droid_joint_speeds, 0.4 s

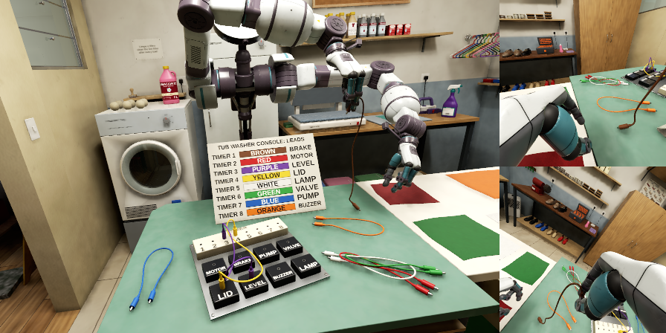R joints 142 -1 -103 98 85 -76 102, 588 293 393, -1 4 -100, 100 -1 -1, 0, tips 23 43 153, 26 69 155, 8 56 79. L joints 124 91 -130 107 111 -24 5, 584 473 83, 0 -49 -87, -100 1 -1, 17, tips 21 -32 153, 23 -85 154, 9 -54 93. Torso joints 511. Base. Camera 1442 -127 536, -93 8 -35, 11 99 -7

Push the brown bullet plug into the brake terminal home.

[0.00, 0.00, 0.00, 0.00, 0.00, 0.00, 0.00, 1.00, 0.000, 0.000, 0.000, 0.000, 0.000, 0.000, 0.000, 0.000, 0.000, 0.00, 0.00, 0.00, 0.00, 0.00, 0.00, 0.00, 0.85, 0.000, 0.000, 0.000, 0.000, 0.000, 0.000, 0.000, 0.000, 0.000, 0.000, 0.000, 0.000, 0.000]
